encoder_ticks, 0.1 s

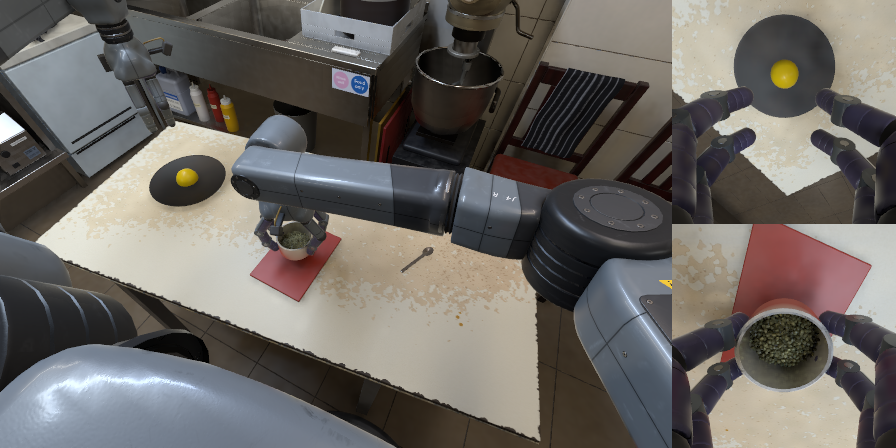R joints 81 -15 -100 79 82 -81 -14, 457 316 76, 1 0 -100, -34 94 -1, 61, tips 23 -40 175, 22 41 175, -22 40 175, -22 -43 175. L joints 110 81 -112 53 -86 90 -149, 540 751 219, 0 0 -100, -50 -87 0, 56, tips 22 38 176, 22 -38 176, -22 -38 176, -22 38 176. Torso joints 640. Camera 117 36 675, 55 28 -78, 46 -89 0
2968,1872,910,2944,2985,1125,1885,61,23,-40,175,22,41,175,-22,40,175,-22,-43,175,3297,2970,768,2647,1069,3068,354,56,22,38,176,22,-38,176,-22,-38,176,-22,38,176,640

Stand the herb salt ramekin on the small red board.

2955,1870,899,2938,2974,1139,1884,47,22,-25,172,22,19,170,-22,18,170,-22,-19,170,3298,2970,768,2648,1069,3068,354,56,22,38,176,22,-37,176,-22,-38,176,-22,37,176,640
